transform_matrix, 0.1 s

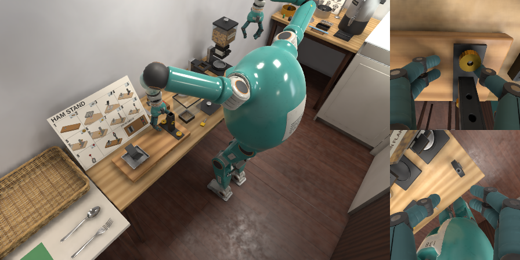R 278 -298 321, 1 1 -100, -63 -77 -2, 44, tips 0 -31 145, 12 30 147, -12 30 147. L 308 380 58, -18 -2 -98, 0 -100 2, 49, tips 0 36 146, 12 -30 147, -12 -30 147. Base. Camera -353 883 1059, 40 -47 -79, -73 -69 4
right matrix: 0.773 -0.635 0.015 0.278 -0.635 -0.772 0.010 -0.298 0.005 -0.017 -1.000 0.321; gripper: 0.044; thumb: 0.000 -0.031 0.145; index: 0.012 0.030 0.147; middle: -0.012 0.030 0.147
left matrix: 0.984 0.000 -0.178 0.308 -0.003 -1.000 -0.016 0.380 -0.178 0.016 -0.984 0.058; gripper: 0.049; thumb: 0.000 0.036 0.146; index: 0.012 -0.030 0.147; middle: -0.012 -0.030 0.147
base: 0.000 0.000 0.000

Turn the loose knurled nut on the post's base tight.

right matrix: 0.772 -0.635 0.015 0.278 -0.635 -0.772 0.009 -0.297 0.006 -0.016 -1.000 0.321; middle: -0.012 0.029 0.147
left matrix: 0.984 -0.001 -0.178 0.304 -0.003 -1.000 -0.014 0.392 -0.178 0.014 -0.984 0.058; gripper: 0.034; thumb: 0.000 0.030 0.145
